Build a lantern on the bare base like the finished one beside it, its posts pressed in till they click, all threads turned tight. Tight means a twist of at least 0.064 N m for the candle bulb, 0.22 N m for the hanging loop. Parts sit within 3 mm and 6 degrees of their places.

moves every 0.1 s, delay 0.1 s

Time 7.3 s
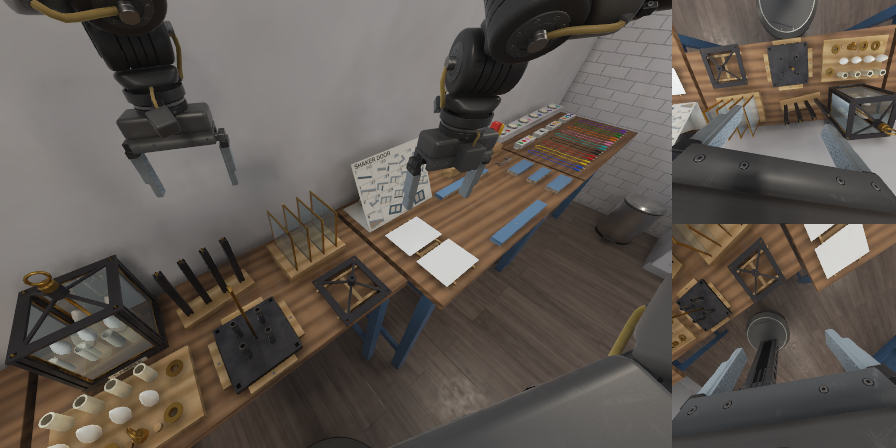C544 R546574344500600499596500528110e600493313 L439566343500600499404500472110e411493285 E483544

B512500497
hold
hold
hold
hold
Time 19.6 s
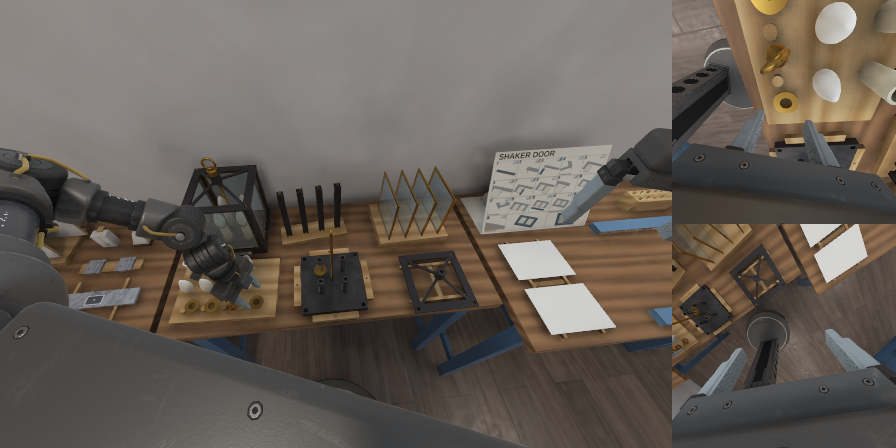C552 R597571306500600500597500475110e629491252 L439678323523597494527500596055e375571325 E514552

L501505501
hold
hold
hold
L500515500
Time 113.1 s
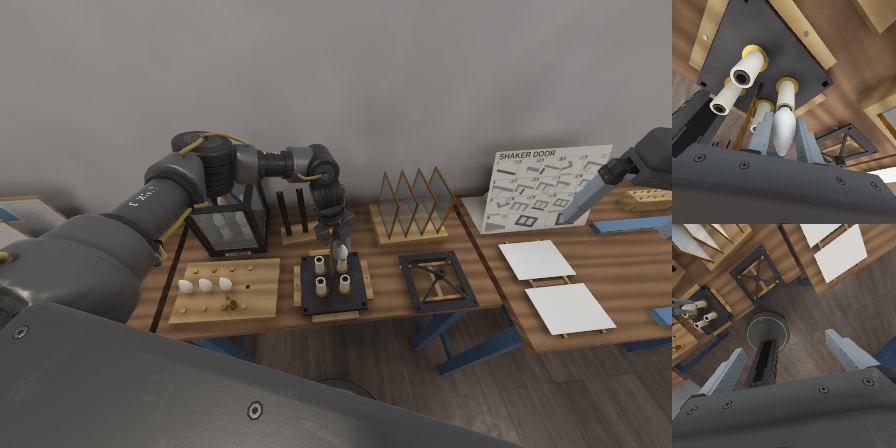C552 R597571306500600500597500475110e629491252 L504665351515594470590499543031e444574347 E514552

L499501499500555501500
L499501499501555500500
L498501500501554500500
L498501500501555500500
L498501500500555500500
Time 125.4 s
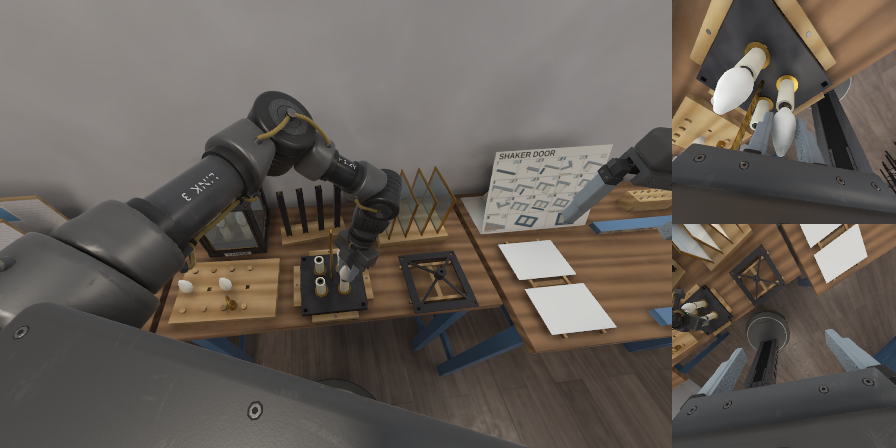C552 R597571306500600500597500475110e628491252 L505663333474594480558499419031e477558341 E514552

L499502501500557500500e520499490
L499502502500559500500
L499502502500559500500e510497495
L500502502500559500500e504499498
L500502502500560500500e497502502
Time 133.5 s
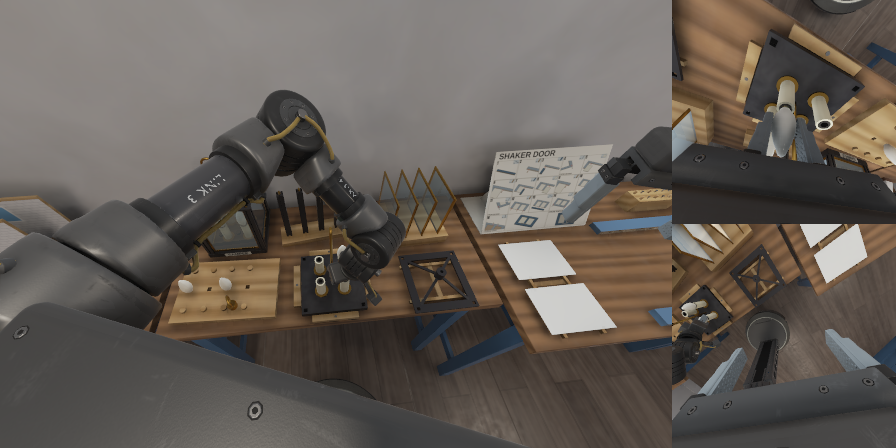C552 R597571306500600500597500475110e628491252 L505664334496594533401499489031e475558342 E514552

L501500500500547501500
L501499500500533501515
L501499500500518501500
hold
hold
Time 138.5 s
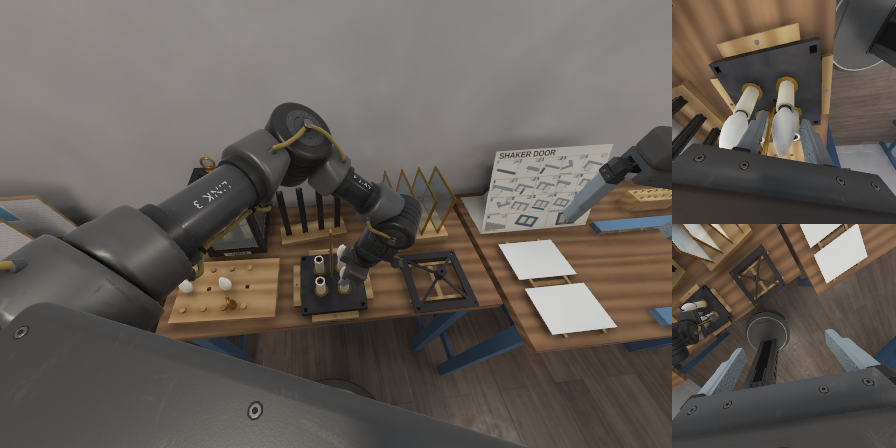C552 R597570306500600500597500475110e628490252 L505664333468594506478498403046e482561338 E514552

L500500499500453500500
L499501499500467500481e487506506
L499499500501482500500
hold
hold
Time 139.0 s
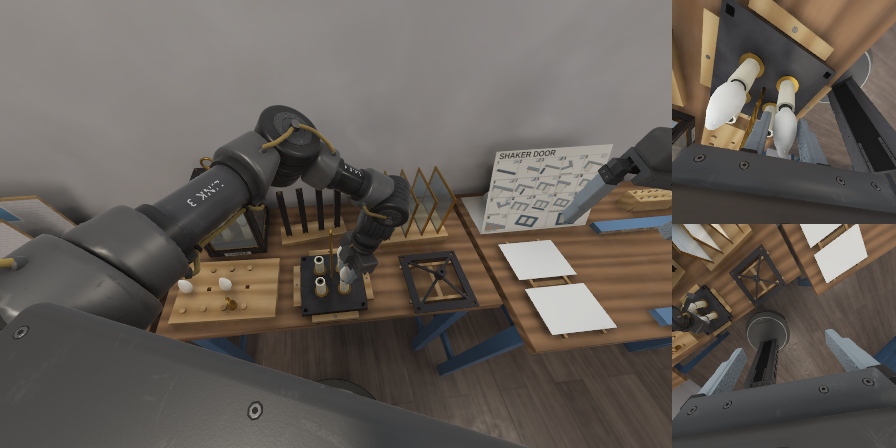C552 R597571306500600500597500475110e628491252 L505664333470594486540499408031e477563340 E514552

hold
hold
L500500501500500500495
hold
hold
hold
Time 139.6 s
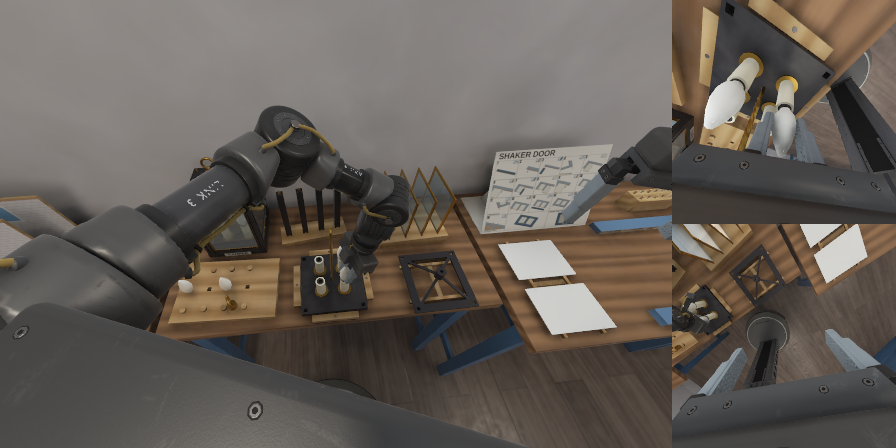C552 R597571306500600500597500475110e628491252 L505664333470594486540499408031e477563341 E514552

hold
L500500501500525500500
L500500502500549500500
L500500502500560500500
L500500502500560500500
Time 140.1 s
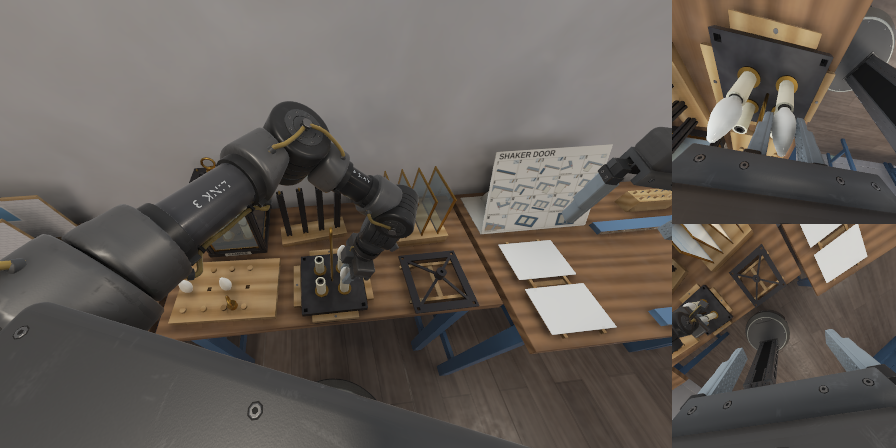C552 R597571306500600500597500475110e628491253 L505664334467594504486499401031e483559338 E514552

L501500502500560500500e504491498
L501500502500561500500e493499504
L501500501500560500500e487501507
L501500501499560500500e480502509
L501500500499560501500e467507515
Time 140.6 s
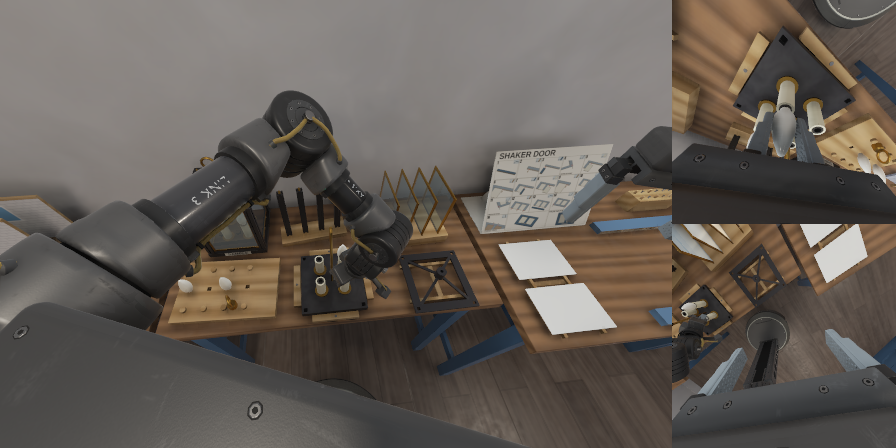C552 R597571306500600500597500475110e628491252 L505664334489594531405500468031e479557340 E514552

L501500500500557501500
L501500500500547501500
L501500500500534501515
L500500500500518501500
L500500500500507501500
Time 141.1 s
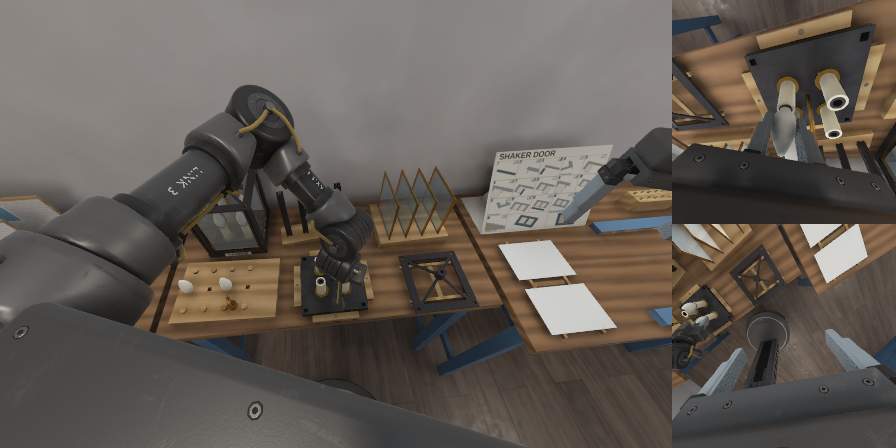C552 R597571306500600500597500475110e629491252 L506665334513594531408500539034e465557346 E514552

hold
L500500500500496500500e500505499
L499500500500476500500e509517495
L498500500500453500500e528514489
L499500500500442500500
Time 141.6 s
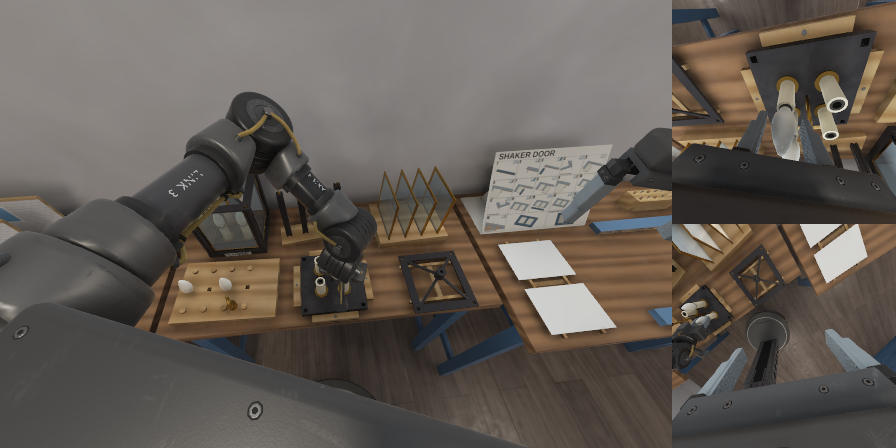C552 R597571306500600500597500475110e629491252 L506665334502595533400500508046e470561344 E514552

L500499500500440501500e533502486
L500500498500439501500e530494487
L499500499501439500500
L498500499501439500500e511500494
L497500499500440500500e506498497
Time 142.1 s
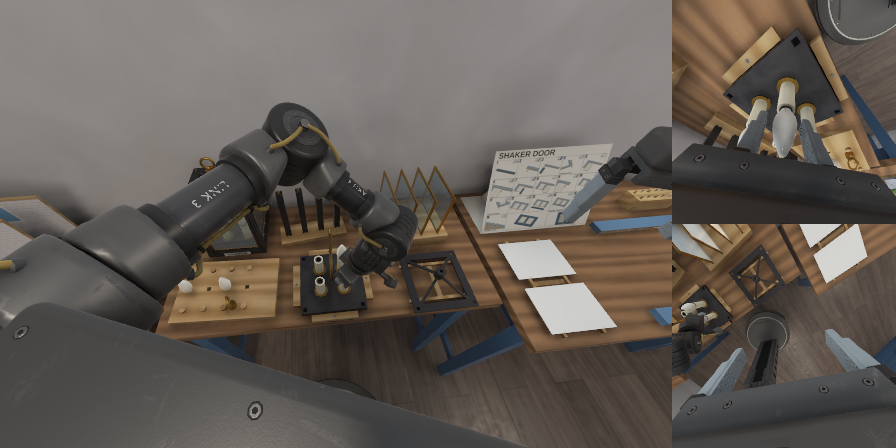C552 R597571306500600500597500475110e628491252 L505664334473594520439499421046e480561339 E514552

L499500500500440500500e499499500
L500500499500442500500e491503504
L501500499500453500500e489502505
L500500499500467500481
L499499499500482500500
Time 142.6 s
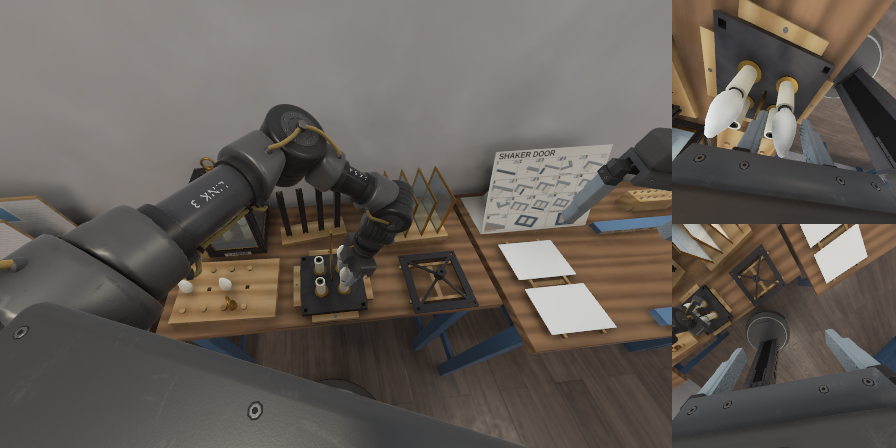C552 R597571306500600500597500475110e628491252 L505664333469594487535499406042e478562340 E514552

L499500500
hold
L499500500500505500500
L499500501500525500495
L499500501500547500500
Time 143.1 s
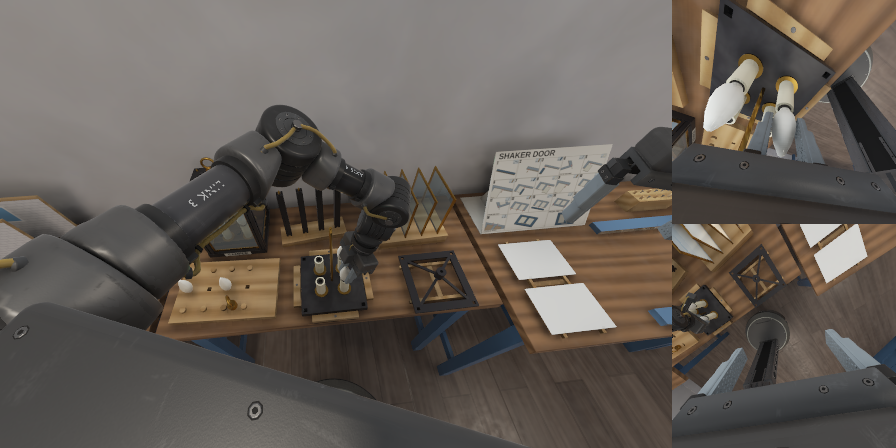C552 R597571306500600500597500475110e628491252 L505665333468594490528499404031e479562339 E514552

L500500502500559500500
L500500502500560500500e513489494
L500500502500559500500e500496500
L500500502500560500500e493499504
L500500502499560500500e485501508
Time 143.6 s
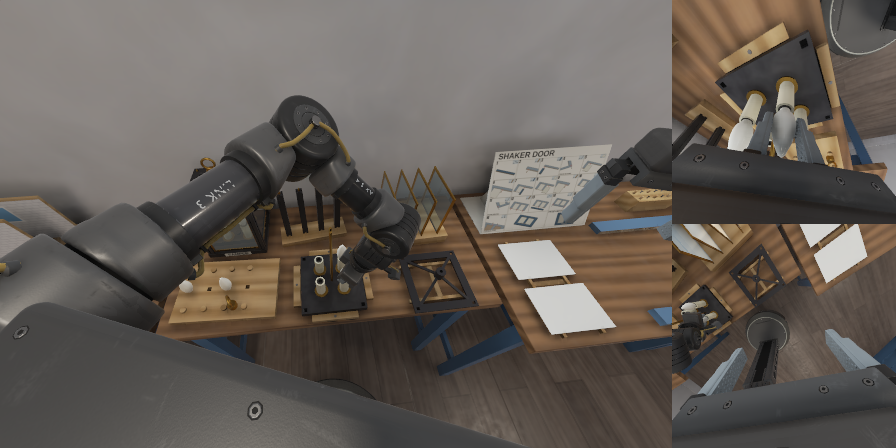C552 R597571306500600500597500475110e628491252 L505665334476594524428499431031e483557338 E514552

L501500501499559500500e478502511
L501500501500560500500e469505514
L501500501500558501500
L501500501500547501500
L501500501500533501515
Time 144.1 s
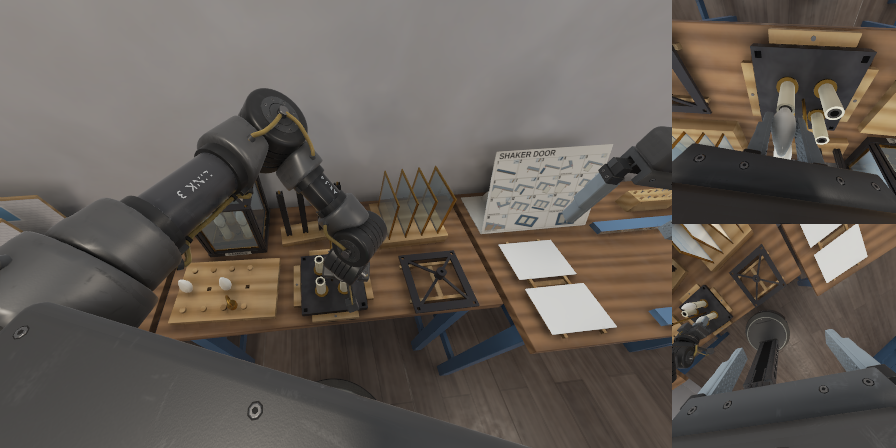C552 R597571306500600500597500475110e628491252 L506664334508594532403500525031e469557344 E514552

L501500501500518501500
hold
L500500500
L500500500500496501500e502504499
L499500500500476500500e509515496
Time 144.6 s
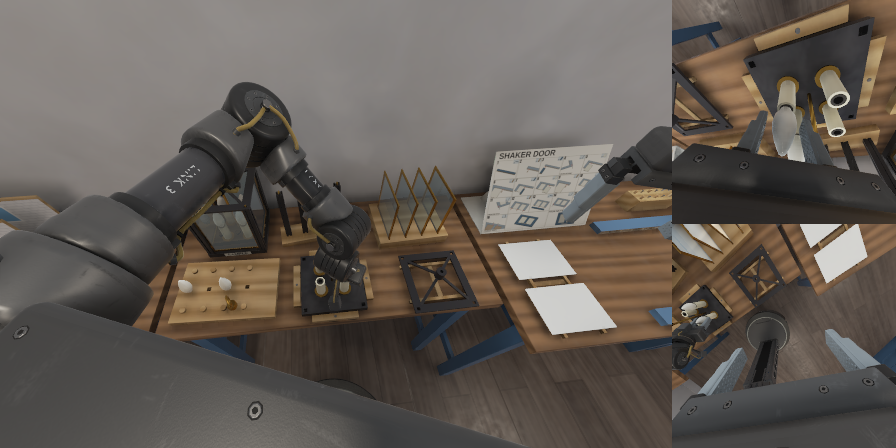C552 R597571306500600500597500475110e628491252 L506665334511594531408499538046e465557345 E514552

L498501500500454500500e527514489
L499501499500442500500
L500499500501439500500e533502486
L499500499500439501500e529497487
L499499499500439501500e521498490
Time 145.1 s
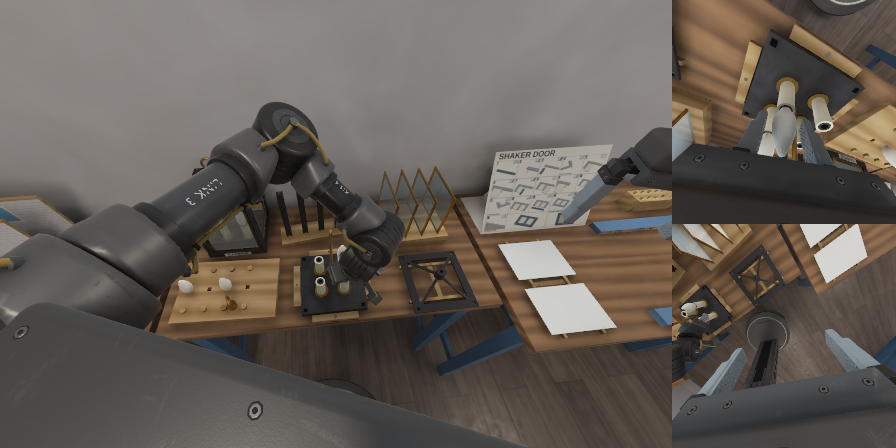C552 R597571306500600500597500475110e628491252 L505665334481594527416499446046e479561340 E514552

L498500499500439500500e509502495
L498500499500440500500e503502498
L498500499500440500500e498501501
L500500499501440500500
L500500499501440500500e483505508
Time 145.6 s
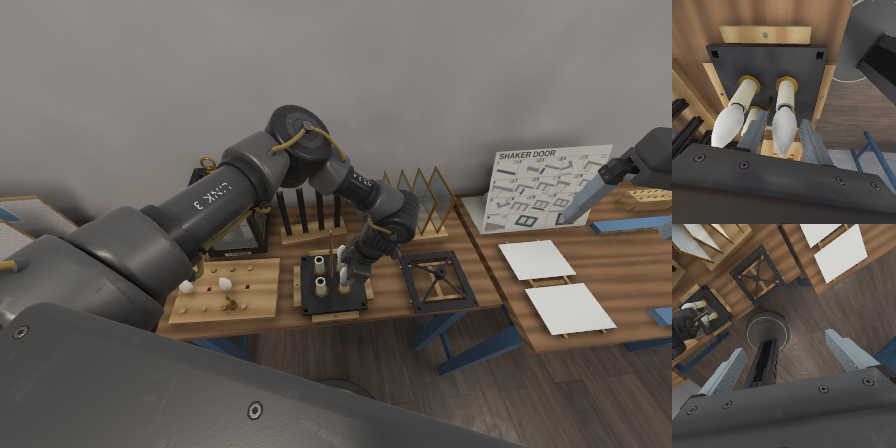C552 R597571306500600500597500475110e628491252 L505665333467594499499498400046e481562338 E514552

L500500499500443500500e478504510
L500499500500457500500
L499500499500474500481
L500500499500488500500
hold
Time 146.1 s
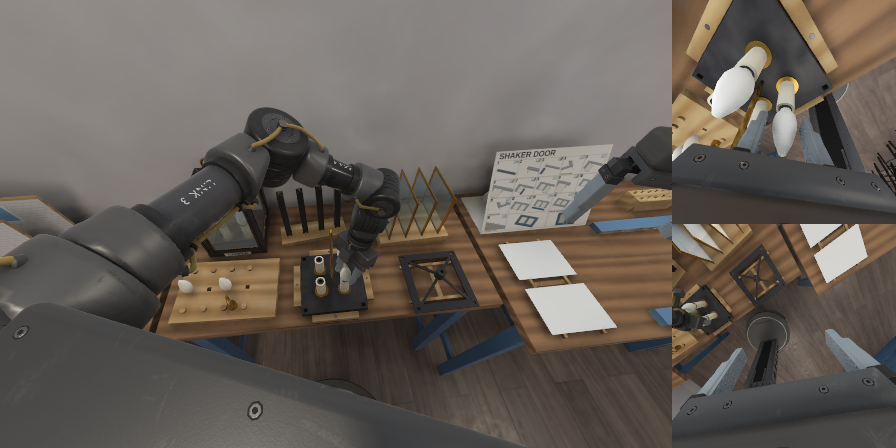C552 R597571306500600500597500475110e629491252 L505665333476594476569499427039e472565342 E514552

hold
hold
hold
L500500501500500500495
hold
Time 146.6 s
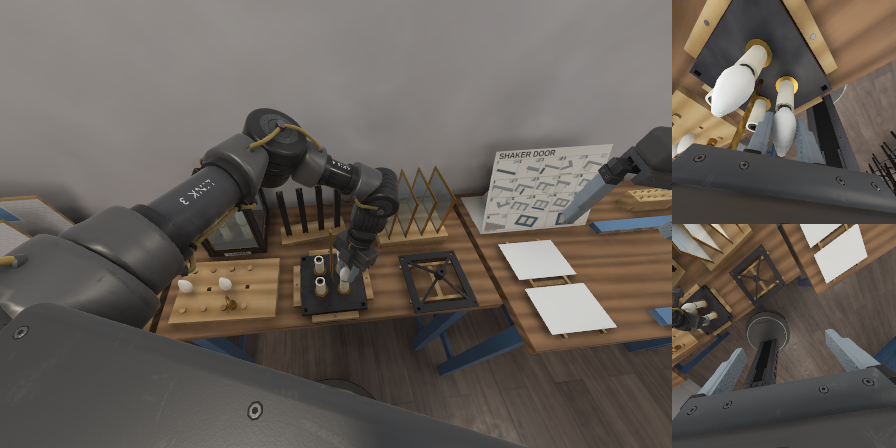C552 R597571306500600500597500475110e628491252 L505665333477594476569499428031e471565342 E514552

hold
hold
hold
hold
L499500501501525499500
L499500501501549499500
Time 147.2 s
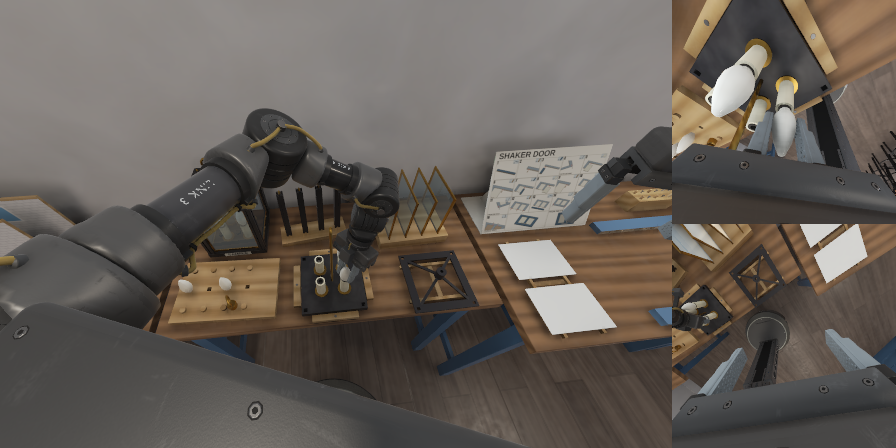C552 R597571306500600500597500475110e628491252 L505665333475594479560498420031e473564342 E514552

L499500502500560500500
L500500502500560501500
L500500502500560500500e518488492
L500500502500560500500e508493496
L500500502500561500500e498498501
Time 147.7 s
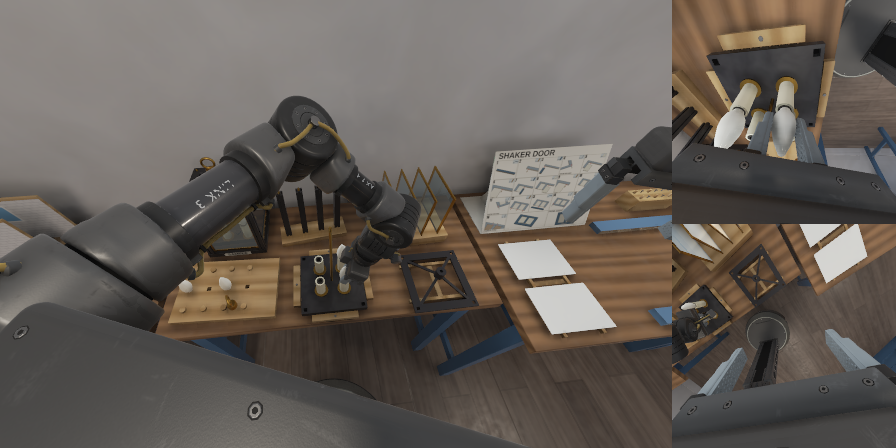C552 R597571306500600500597500475110e628491252 L505665334470594514456499410031e484558337 E514552

L501500501500559500500e491500505
L501500501500559500500e485500508
L501500501500560501500e476504512
L501500501499560501500
L501500500499557501500
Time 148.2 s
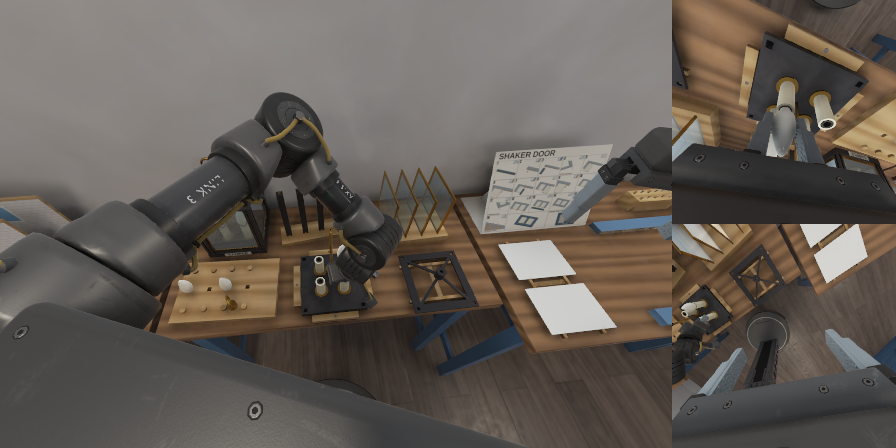C552 R597571306500600500597500475110e628491252 L506665334498594533400499497031e474558342 E514552

L501500500500542501500
L501500500500525501515
L500500500500512501500
hold
hold
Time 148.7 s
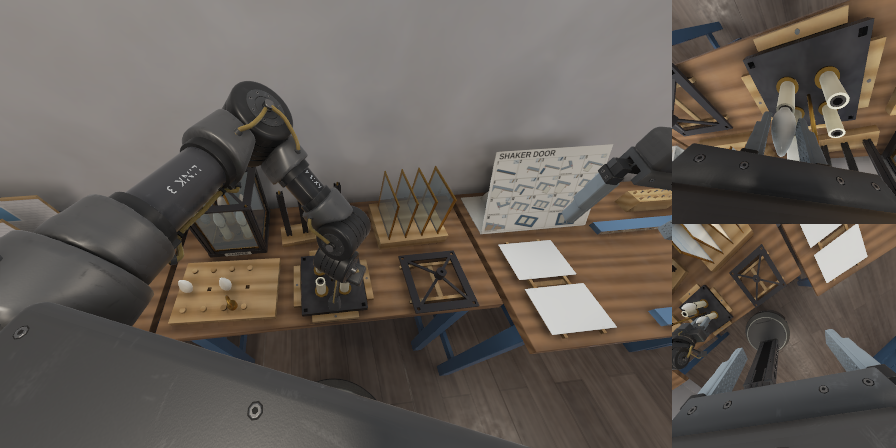C552 R597571306500600500597500475110e628491252 L506665334513594531409499540046e466556345 E514552

L500500500500495500500e500506499
L500500500500475500500e509516496
L499501500500454500500
L499500500500442500500e534509486
L500499500500440501500e532504486
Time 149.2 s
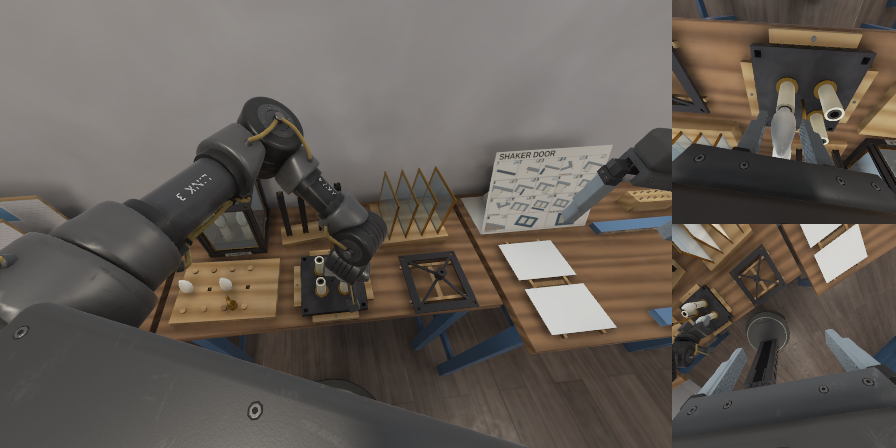C552 R597571306500600500597500475110e629491252 L506665334495595532401499486046e474561342 E514552

L499500499500439501500e526501488
L498500499500440500500e519498491
L498500499501440500500
L498500499501440500500e506503497
L498500499500440500500e501497500
